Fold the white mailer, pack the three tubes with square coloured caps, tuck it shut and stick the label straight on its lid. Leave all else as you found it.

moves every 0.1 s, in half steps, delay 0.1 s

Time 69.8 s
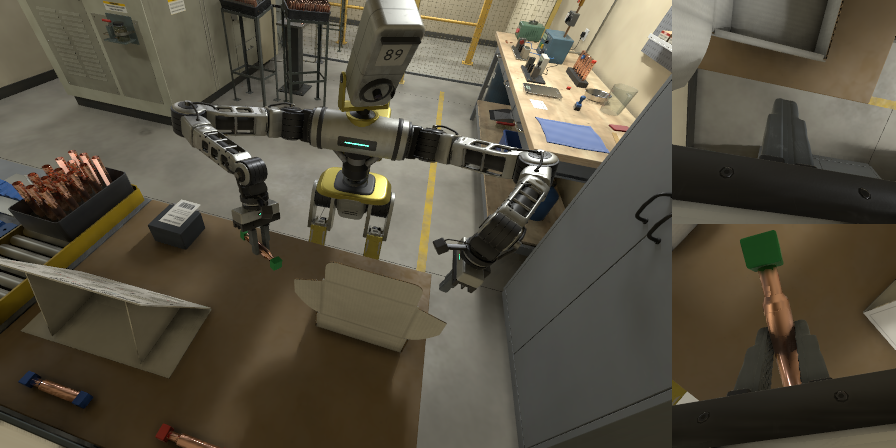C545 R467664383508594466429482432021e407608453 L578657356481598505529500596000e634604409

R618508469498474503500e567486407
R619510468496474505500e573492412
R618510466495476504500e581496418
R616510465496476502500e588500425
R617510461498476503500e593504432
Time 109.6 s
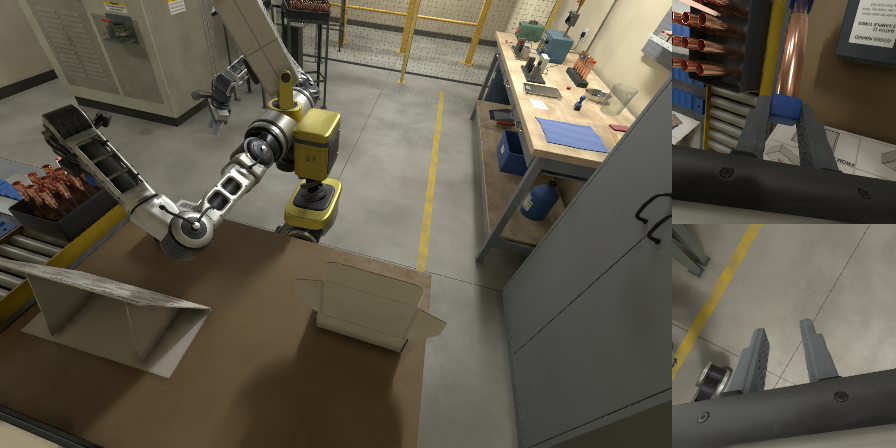C545 R388665541459591511456470585030e444601597 L363626407466588534583545467025e432620358

L510536620462522480500e408420557
L512538620461522482500
L512538620461524482500
L513538613464522482500
L509524570478514489500
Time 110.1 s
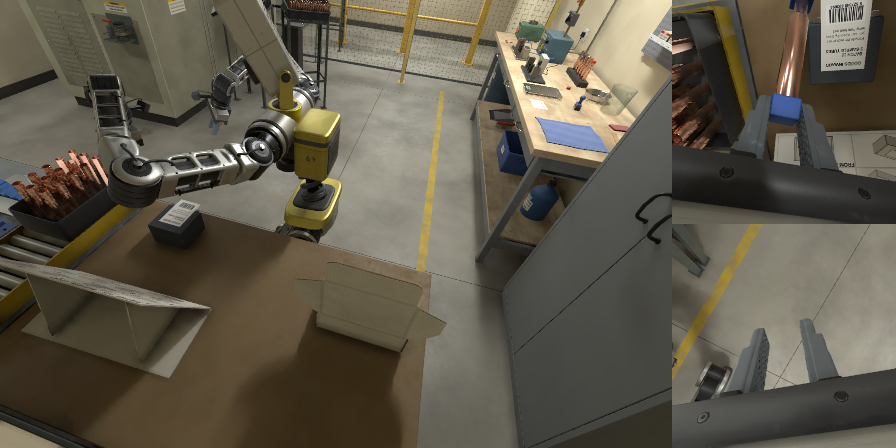C545 R388665541459591511456470585030e444601597 L366637440487599502578511438025e406599376

L504508525
L500498500501500498500
L500498497
L499500502500500500500
B499500501
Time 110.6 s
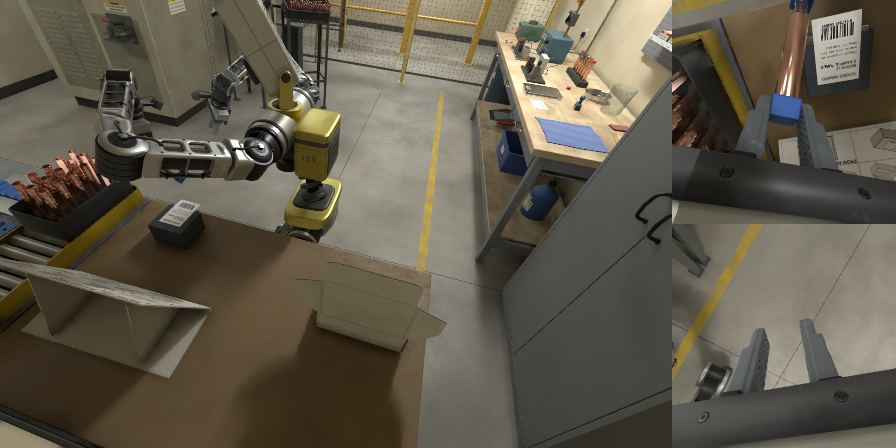C545 R388665540459591511456470585030e444601597 L367640449493599493575501433025e398595387

R500500500 B492500509
L501498498 B479499524
B465499541
R505496496 L506496495 B454498555
R502498497 B447497563
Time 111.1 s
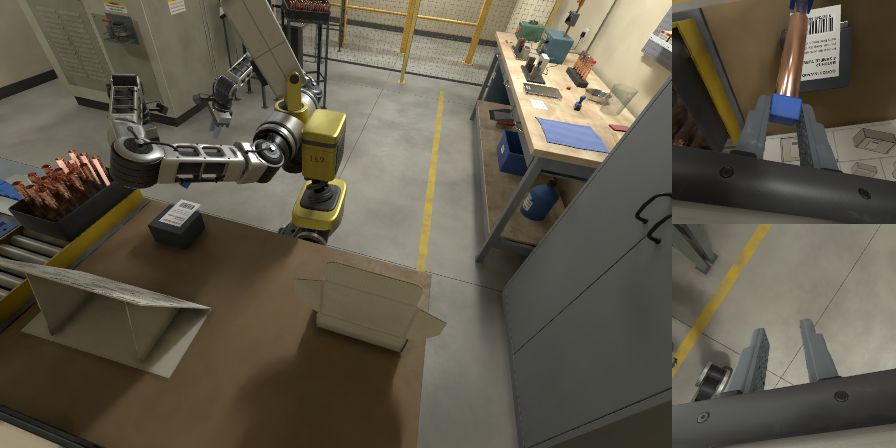C545 R391665533459591508450471582030e444601593 L377640439493599492579500439025e413595379

B445496567
R500500500 B446497565
B452498558
B461498547
B474498532
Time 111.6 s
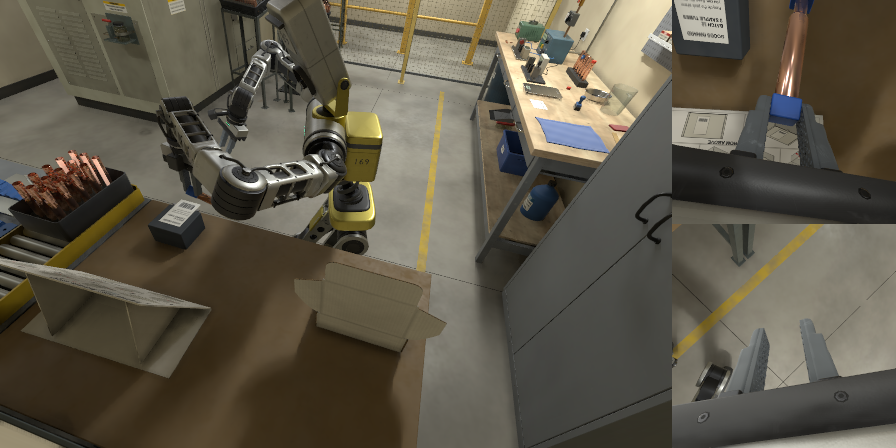C545 R410665505458591498433470568030e446601576 L419640411495599491591501459025e468595362

R498502503 B488499515
R496502505 L495500504 B498500506
B501500508
R500500500 B499500517
B497500527
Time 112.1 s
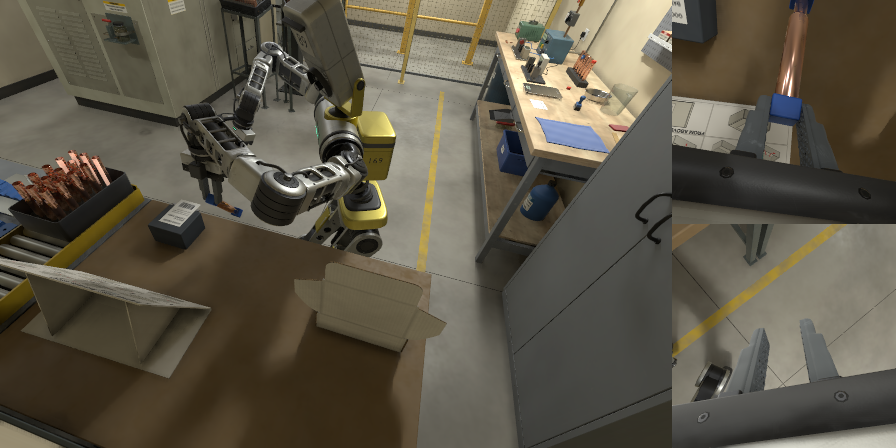C545 R415665499458591495428470563030e447601572 L430640406496599490594501466025e482595360

L502500497 B495500535
R500500497 B495500543
B494500550
B493500556
B492500561
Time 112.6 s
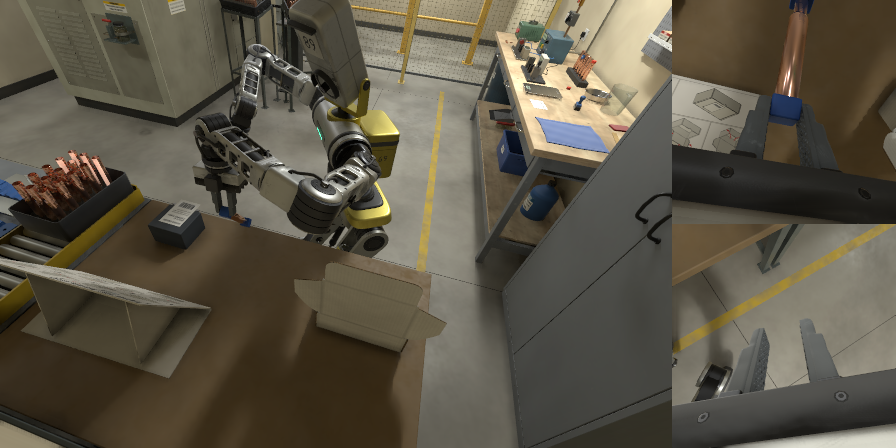C545 R415665483459591489420470552030e436601560 L444640394497599490598501479025e502595355

B492500567
B492499571
B492499575
R500500500 L502498501 B491499578
B491500581
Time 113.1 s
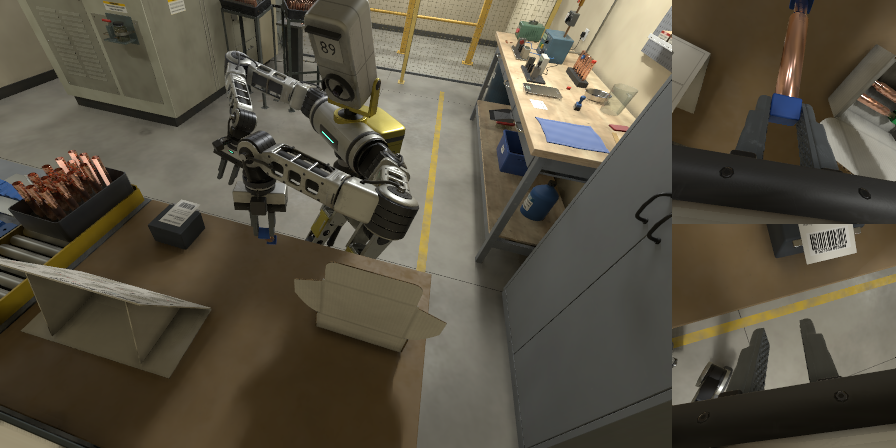C545 R421665457464591479409470530030e422601536 L472640377500599489600501505025e538595355

B490500582
B490499582
L500500500 B491499582
B491499581
B491499579
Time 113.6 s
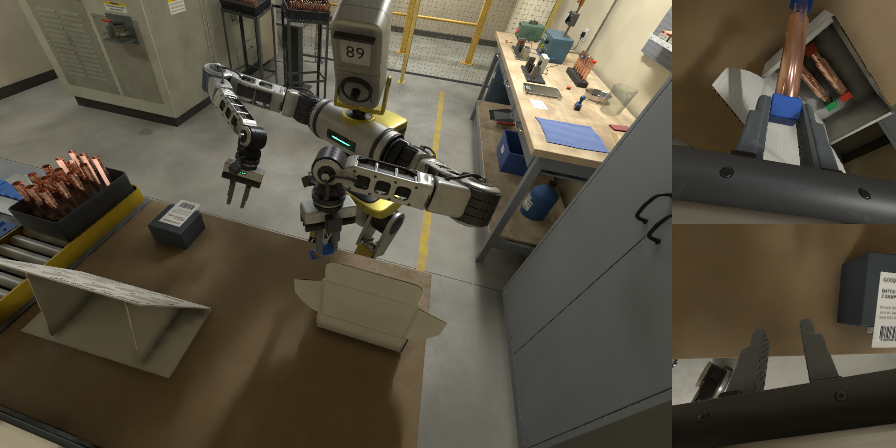C545 R436665430471591470405470503030e413601503 L506640368502599490595501532025e580595366

B491499575
B492500571
B492500567
B493500563
B494499557
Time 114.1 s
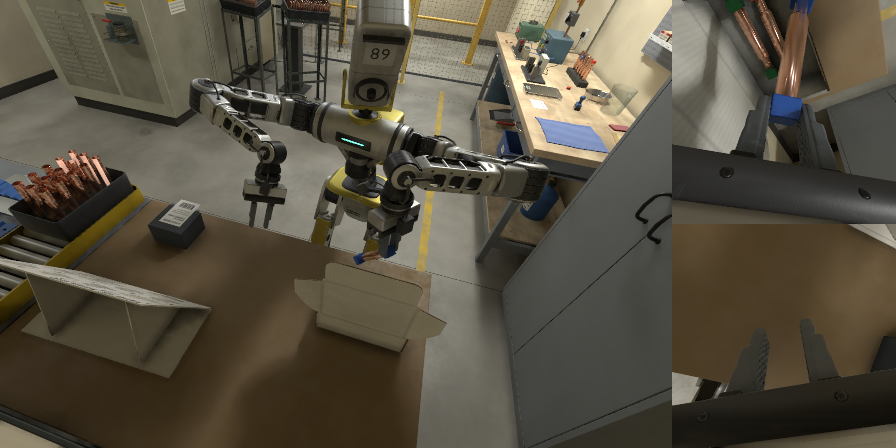C545 R459665406482591462408470474030e415601473 L546640369506599491580501560025e613596387

L497498500 B494499550
B495500542
B496500535
B497500527
R497500500 B498500519
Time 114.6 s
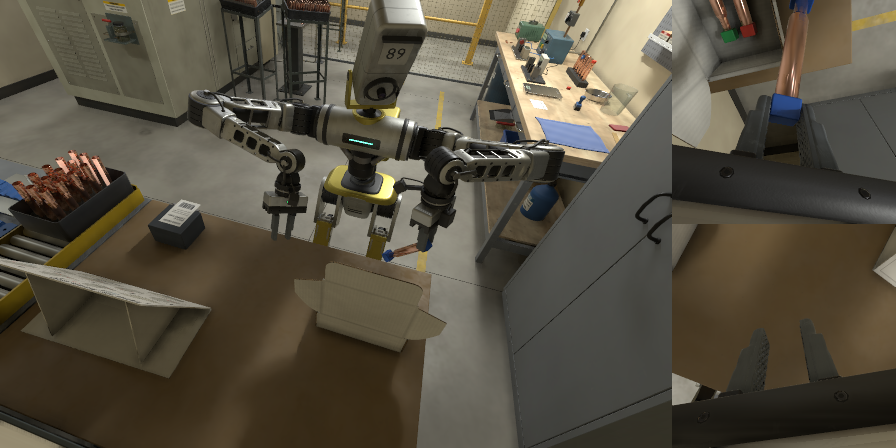C545 R475665397488591459414470459030e420601454 L566640375507599492569501573025e630595405

B499500511
R499500502 L498500499
hold
hold
hold
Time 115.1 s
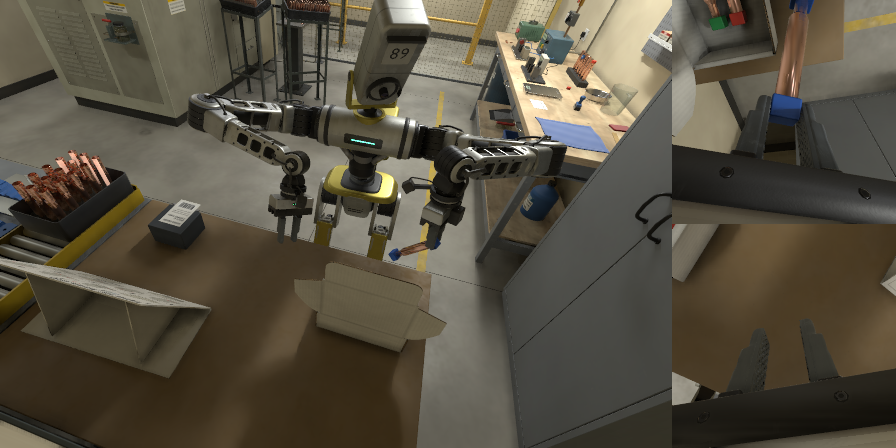C545 R479665395490591459416470454030e421601450 L572640377507599492565501576025e633595409

L475510490504486508500
L450518481508470516500
L442522478512464518500
L442522478512464518500
L442522478510464520500
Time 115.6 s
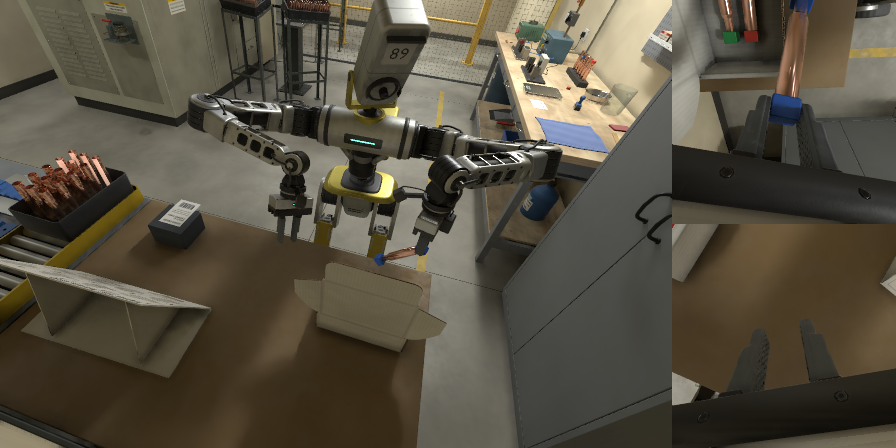C545 R479665395490591459416470454030e421601450 L565642374501600497553502585025e628596405

L446522479509468519500
L468514487506480512500
hold
L500498500
hold
